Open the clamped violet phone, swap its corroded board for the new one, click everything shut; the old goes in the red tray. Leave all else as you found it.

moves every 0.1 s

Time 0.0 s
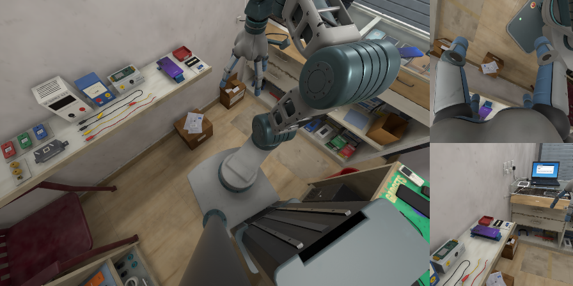C566 R528601366500600500411500455161t500407658i593500658m500593658r407500658e553545301

hold
B504500500
B515500500
B530500500
B543500500
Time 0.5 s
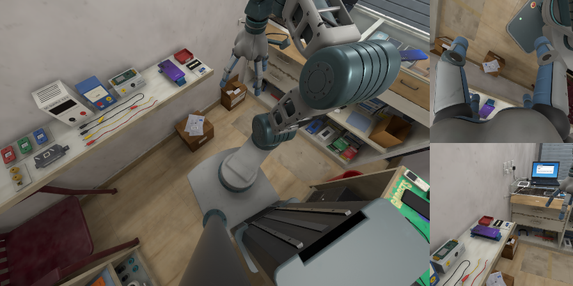C566 R528601366500600500411500455161t500407658i593500658m500593658r407500658e554545299

B552500500
B556500501
B556500501
B551500500
B543500500
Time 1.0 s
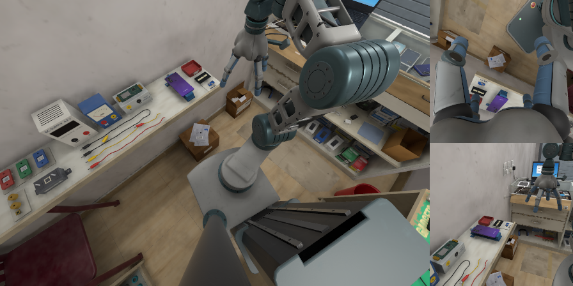C566 R528601366500600500411500455161t500407658i593500658m500593658r407500658e554545298

B531500500
B517500500
hold
hold
hold
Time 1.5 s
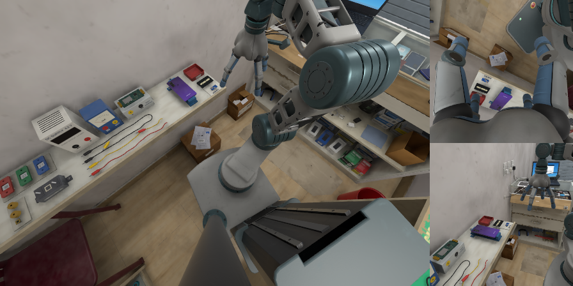C566 R528601366500600500411500455161t500407658i593500658m500593658r407500658e553544301

hold
hold
Ri505500498r495500498
Ri515500493r485500493
Ri525500485r475500485
hold
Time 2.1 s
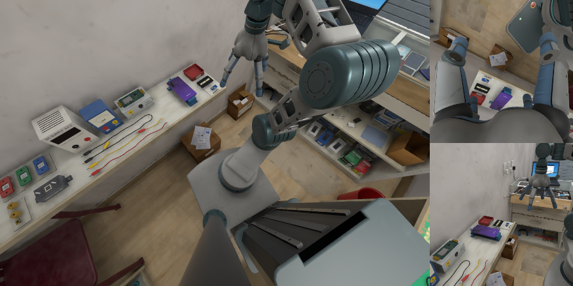C566 R528601366500600500411500455161t500407658i601500654m500593658r399500654e553545301

Ri514500490r486500490
Ri511500491r489500491
Ri507500494r493500494
hold
R499500500t500506500m500494500
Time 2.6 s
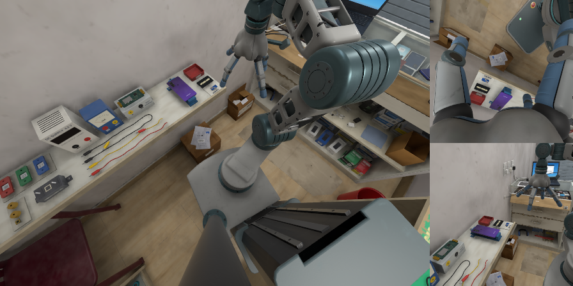C566 R528601366500600500411500455161t500407658i623500639m500593658r377500639e553545301

R495501502t500512500m500488500e492502500
R490504505500499500500t500512500e482504500
R480507508500497500500t500511499m500489499e466506499
R472508510500497500500t500511500m500489500e454507499
R462510512500496499500t500511500m500489500e461503507
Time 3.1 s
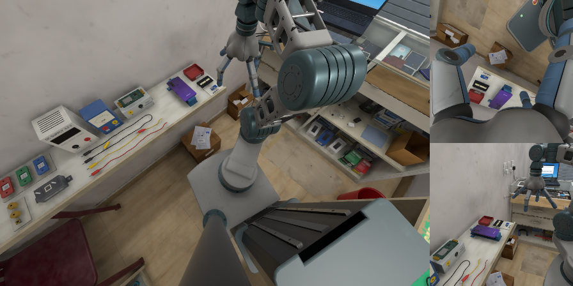C566 R520604370499600500412499453135t500424657i624500638m500578658r376500638e540547301

R456512514500495499500t500512500m500488500
R455514516500495500500t500511500m500489500
R453516518501495500500t500511500m500489500
R452516518501495500500t500512500m500489500
R452516518501495500500t500511500m500489500
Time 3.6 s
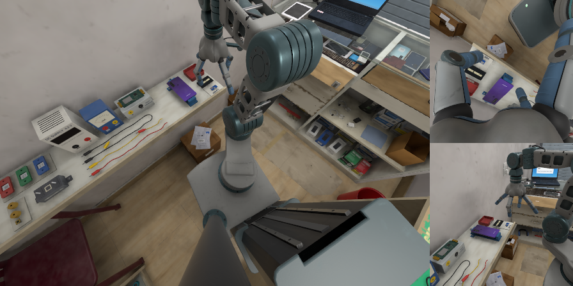C566 R496612378501600499417500445101t500441658i624500638m500562658r376500638e528544314

R453517518501495501500t500505500m500489500
R452517518500494501500t500504500m500495500
R452516518500495501500t500501500m500499500
R454516518501495501500t500511498i497500502m500487498r503500502
R459515515501495501500t500501500i501500500m500498500r499500500
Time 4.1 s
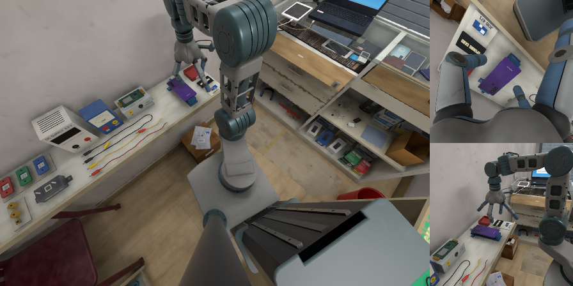C566 R471620388500600499422500437083t500450657i623500638m500552658r377500638e512544330

R465513513501496500500
R474512510501497500500
R483512506
R492513503
R497514501500500501500
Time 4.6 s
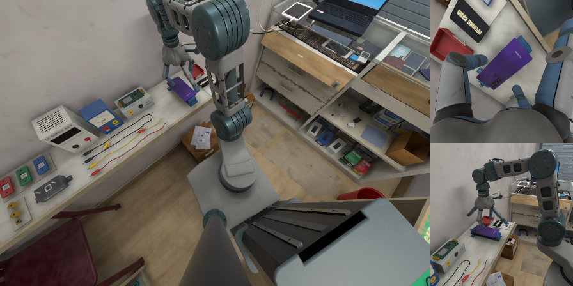C566 R459627392501600500425501434082t500449658i625500638m500551658r375500637e502546337

R499509500
R500503500
hold
hold
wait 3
R499506500
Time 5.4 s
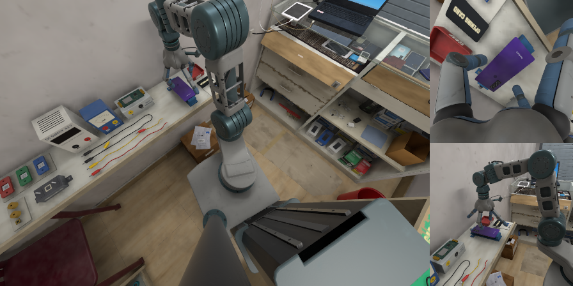C566 R459630392500600500425500434083t500449658i625500638m500551658r375500638e502546338

R497512500
R495518499
R495520499
R496518499
R496516499
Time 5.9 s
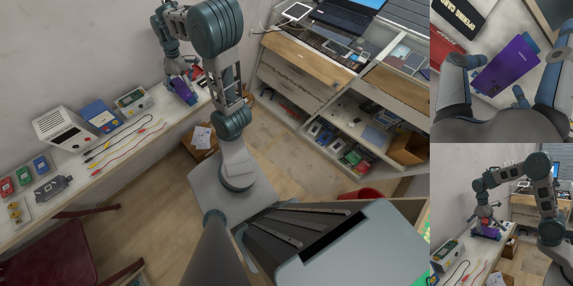C566 R457639392500600500425500434083t500449658i625500638m500551658r375500638e499547340

R497512500
R499509500
R500505500
hold
hold
Rt500505500m500495500
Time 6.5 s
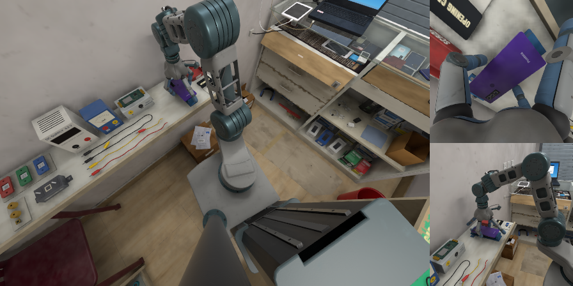C566 R456643392500600500425500434083t500449658i625500638m500551658r375500638e498548341

Rt500510498i498500502m500484497r502500502
Rt500504500i499500500m500496500r501500500
Rt500510498i498500502m500484496r502500502
Rt500518495i495500505m500472491r505500505
Rt500531488i493500506m500454479r507500506
